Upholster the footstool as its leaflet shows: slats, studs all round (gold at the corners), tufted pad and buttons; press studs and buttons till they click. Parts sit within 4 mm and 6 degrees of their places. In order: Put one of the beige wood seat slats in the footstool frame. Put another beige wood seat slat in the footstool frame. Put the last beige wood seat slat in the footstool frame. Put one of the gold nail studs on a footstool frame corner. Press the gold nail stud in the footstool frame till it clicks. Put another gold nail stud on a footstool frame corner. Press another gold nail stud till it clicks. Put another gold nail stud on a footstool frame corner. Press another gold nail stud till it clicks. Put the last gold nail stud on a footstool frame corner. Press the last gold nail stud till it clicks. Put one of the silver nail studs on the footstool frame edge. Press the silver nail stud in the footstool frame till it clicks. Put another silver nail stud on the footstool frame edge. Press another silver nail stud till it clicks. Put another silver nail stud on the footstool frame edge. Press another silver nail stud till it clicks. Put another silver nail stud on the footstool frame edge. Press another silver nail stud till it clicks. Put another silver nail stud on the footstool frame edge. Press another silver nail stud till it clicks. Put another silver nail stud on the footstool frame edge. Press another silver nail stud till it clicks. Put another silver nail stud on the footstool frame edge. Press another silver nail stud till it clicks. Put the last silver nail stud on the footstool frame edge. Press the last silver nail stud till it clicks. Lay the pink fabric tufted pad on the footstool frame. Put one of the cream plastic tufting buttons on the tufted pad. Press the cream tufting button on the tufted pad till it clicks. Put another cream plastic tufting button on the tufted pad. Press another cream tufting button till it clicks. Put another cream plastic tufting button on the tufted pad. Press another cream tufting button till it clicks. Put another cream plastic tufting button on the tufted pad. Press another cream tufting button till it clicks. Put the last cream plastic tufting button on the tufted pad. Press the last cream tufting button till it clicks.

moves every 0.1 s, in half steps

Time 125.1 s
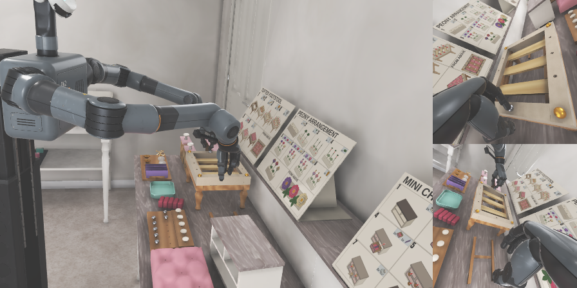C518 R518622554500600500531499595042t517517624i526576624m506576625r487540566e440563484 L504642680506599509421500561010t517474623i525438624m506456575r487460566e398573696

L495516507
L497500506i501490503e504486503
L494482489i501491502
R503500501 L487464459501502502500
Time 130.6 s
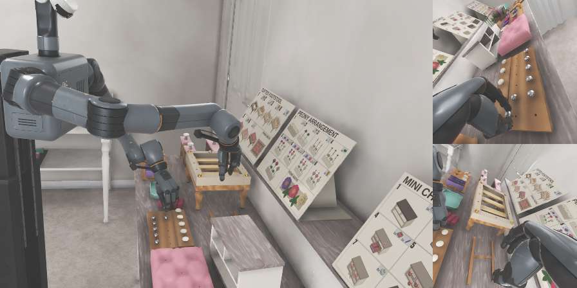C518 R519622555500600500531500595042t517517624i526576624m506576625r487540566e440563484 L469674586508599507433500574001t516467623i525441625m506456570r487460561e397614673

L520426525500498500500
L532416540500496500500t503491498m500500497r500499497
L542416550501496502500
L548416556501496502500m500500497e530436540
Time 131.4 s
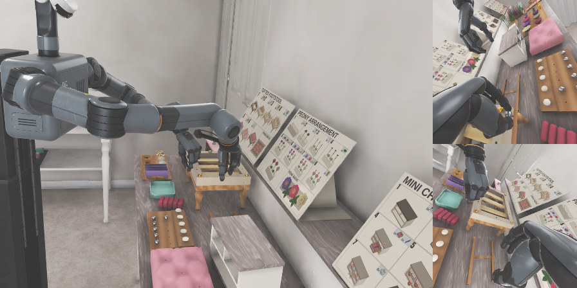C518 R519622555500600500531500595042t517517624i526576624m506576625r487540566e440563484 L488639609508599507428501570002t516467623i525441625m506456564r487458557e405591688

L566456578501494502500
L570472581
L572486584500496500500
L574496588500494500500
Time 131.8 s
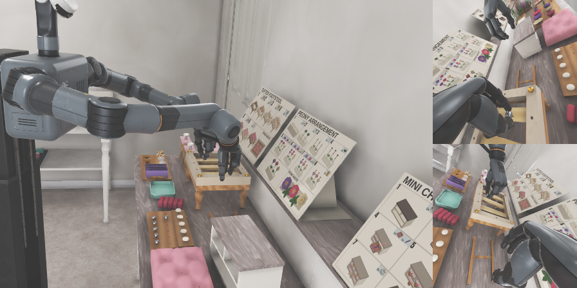C518 R519622555500600500531500595042t517517624i526576624m506576625r487540566e440563484 L503633627506600507426500567002t516467623i525441625m506455564r486458557e408583691

L574500588500494500500
L572502584502494499500
L573504586
L570504585499496498500
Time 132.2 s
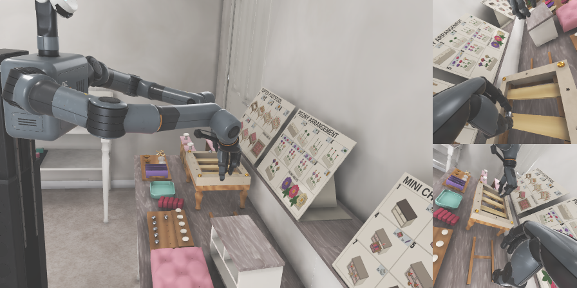C518 R519622555500600500531500595042t517517624i526576624m506576625r487540566e440563484 L518634646506600508424500565002t516467623i525441625m506455564r486458557e413581689

L573504586499494498500
L570502581502494499500
L562504574502496499500
L544512554
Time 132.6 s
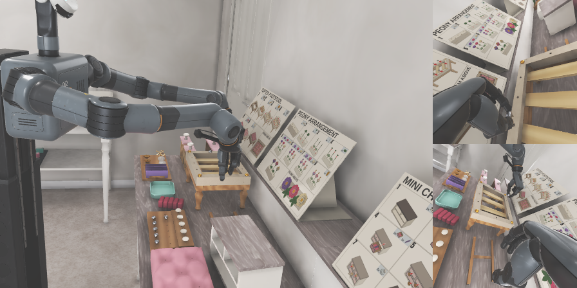C518 R519622555500600500531500595042t517517624i526576624m506576625r487540566e440563484 L531635661506600507422500562002t516467623i525441625m506455564r486458557e422582683

L525518530502498499500
L508512511
hold
hold
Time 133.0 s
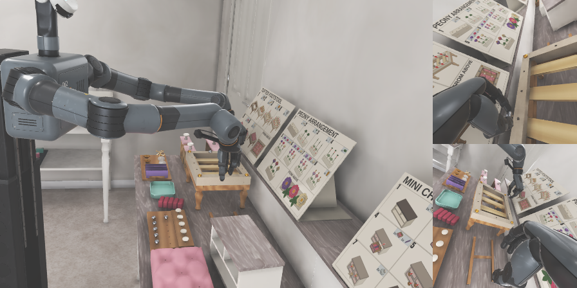C518 R519622555500600500531500595042t517517624i526576624m506576625r487540566e440563484 L534637665506600508421500562002t516467623i525441625m506455564r486458557e425583680

L500500500
hold
hold
L501506497505500502500t504491497r500499500
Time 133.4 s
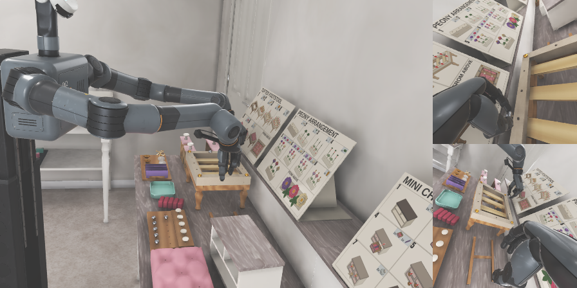C518 R519622555500600500531500595042t517517624i526576624m506576625r487540566e440563484 L534637666506599508421500562002t516467623i525441625m506455564r486458557e425583680

L503512496511500503500
L501516497
L500516500
L498516501
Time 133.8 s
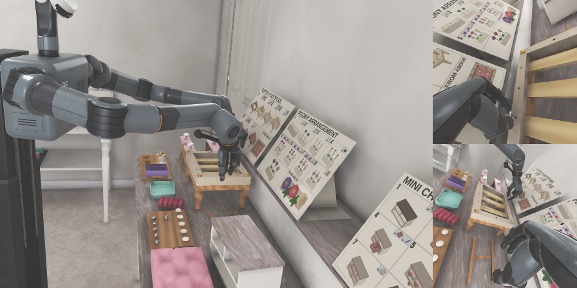C518 R519622555500600500531500595042t517517624i526576624m506576625r487540566e440563484 L535641665504599513421496562002t518467623i525441625m506455564r486457557e427584679

L498514501
L500512500
L500510500
L500506500
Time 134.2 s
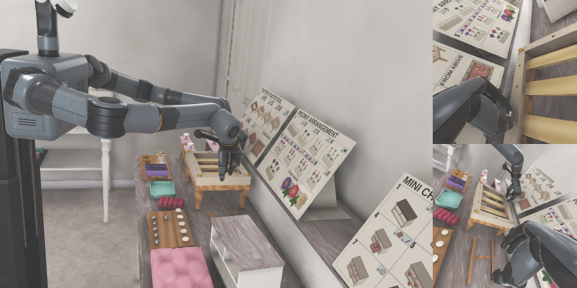C518 R519622555500600500531500595042t517517624i526576624m506576625r487540566e440563484 L535643665504599512421496561002t518467623i525441625m506455564r486457557e427585678

hold
Lt501491497
hold
hold
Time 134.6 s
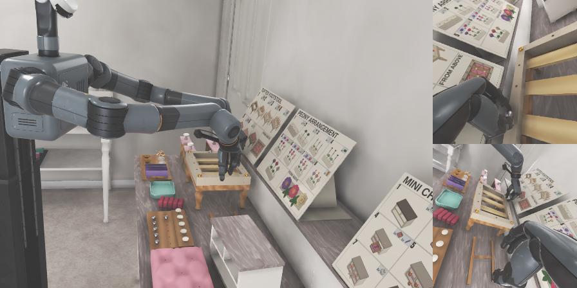C518 R519622555500600500531500595042t517517624i526576624m506576625r487540566e440563484 L535643665504599512421496561002t517467623i525441625m506455564r486457557e427585678

hold
hold
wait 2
Lt501496499i500505498
L500502500t500501500i500501500
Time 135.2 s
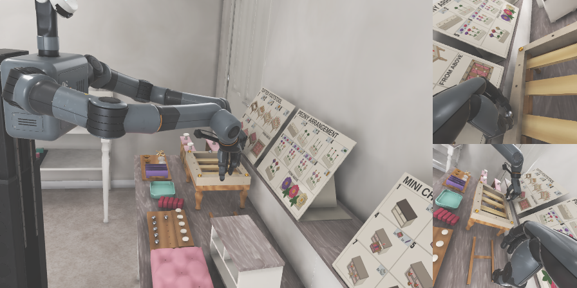C518 R519622555500600500531500595042t517517624i526576624m506576625r487540566e440563484 L535643665504599513421496561002t517467623i525441625m506455564r486457557e427585678

Li500499500
L500498500t500501500i500498500
L498484501t500502500i500498500
L496474502t500503500i500497500
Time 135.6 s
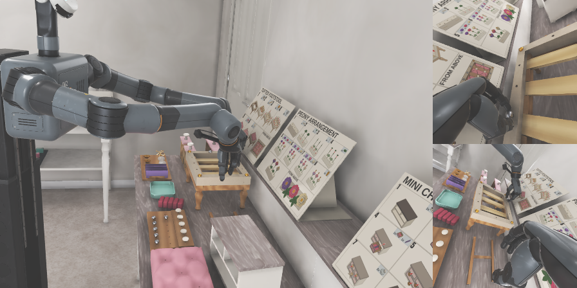C518 R519622555500600500531500595042t517517624i526576624m506576625r487540566e440563484 L535642666505599513421496562005t517469623i525439625m506455564r486457557e427585678

L489480513t500504500i500495500m500501504r500502504
L481494524m500501507r500503506
L483502523t500503501m500501507r500502507
L489508513m500500506r500501506
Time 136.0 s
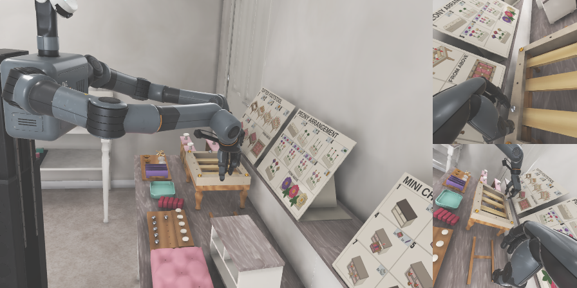C518 R519622555500600500531500595042t517517624i526576624m506576625r487540566e440563484 L531640669505599513421496561011t517473623i525434625m506456570r487460562e424583681

L496514505m500500504
L498522501501500502500m500500503
L500524500r500500501
L498528501i500497501r500500501
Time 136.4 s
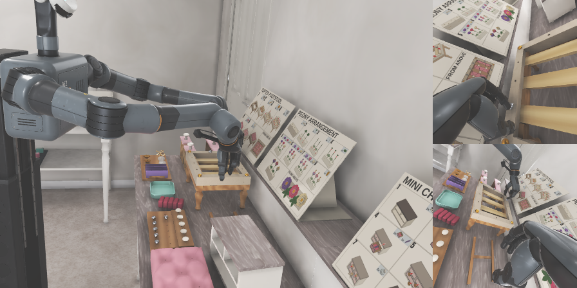C518 R519622555500600500531500595042t517517624i526576624m506576625r487540566e440563484 L531642670505599513421496561011t516474624i525437624m506457574r487460566e424584681

L497528504
L497526504i500494502
Li500492502
Li501491502
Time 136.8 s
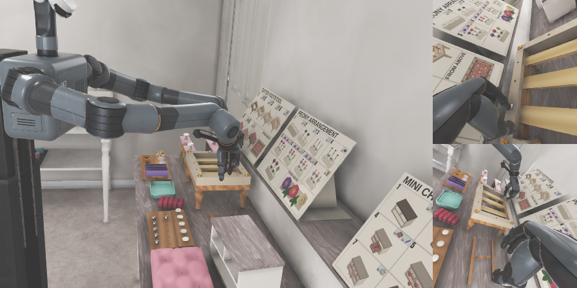C518 R518622554500600500531500595042t517517624i526576624m506576625r487540566e440563484 L531642669506599512421497562010t516474624i525438624m506457574r487460567e424585681

L497522504i501490502
L497506504i501490503
L495488498i501489503
L481474474501502502500
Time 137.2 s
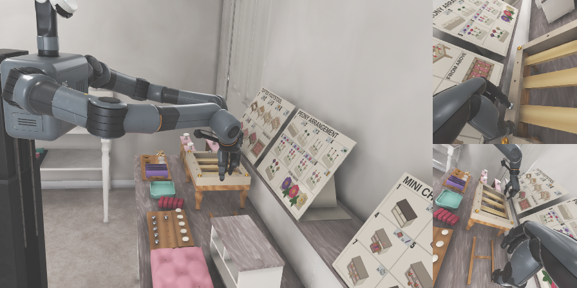C518 R519622555500600500531500595042t517517624i526576624m506576625r487540566e440563484 L530641669504599513421495562015t516474624i526429626m506457574r487460567e423584682

L462466445500502500500e465478532
L442474424500502500500i500504499
L431490417498504501500i499506499
L431500412497506499500
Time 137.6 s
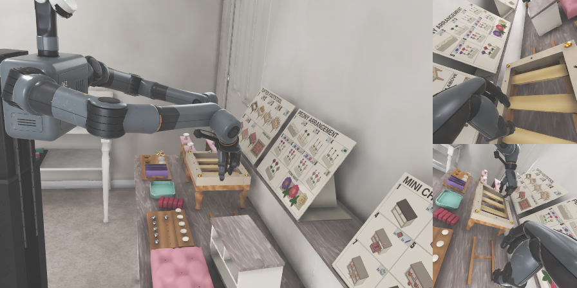C518 R519622555500600500531500595042t517517624i526576624m506576625r487540566e440563484 L518637653505599512423496564013t516474624i525431626m506457574r487460567e414581688

L434500413i500503499
L435500412498504501500
L433500411498506501500
L432500409
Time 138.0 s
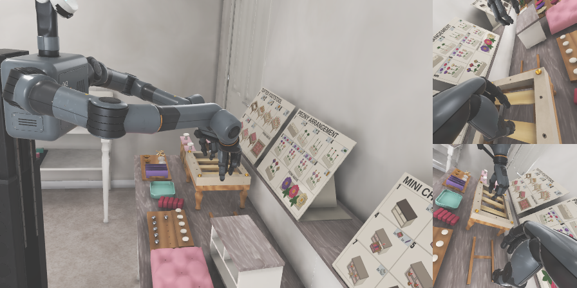C518 R519622555500600500531500595042t517517624i526576624m506576625r487540566e440563484 L504637633506599511425497566012t516474624i525434625m506457574r487460567e408581691

L432500409498504501500
L433502411496504502500
L433506411498506501500
L434512413497506499500
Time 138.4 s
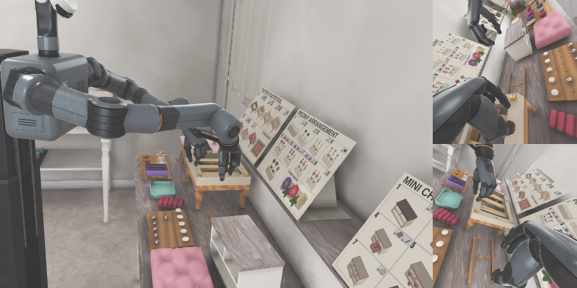C518 R519622555500600500531500595042t517517624i526576624m506576625r487540566e440563484 L489637614506599510427498569012t516474624i525434625m506457574r487460567e406586690

L434522413
L435534415498504501500
L438544417498506501500
L441556423497506499500
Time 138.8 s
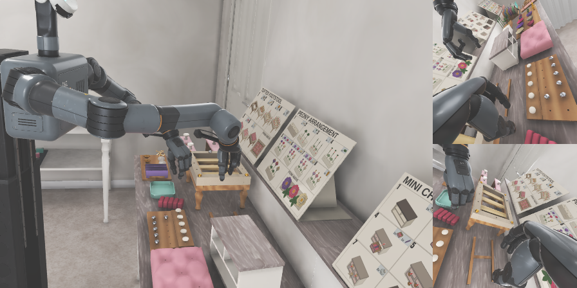C518 R519622555500600500531500595042t517517624i526576624m506576625r487540566e440563484 L476646596507599508430499571012t516474624i525434625m506457574r487460567e405597684

L444564428499506498500
L447570431
L449572434498504501500
L450570436497504499500
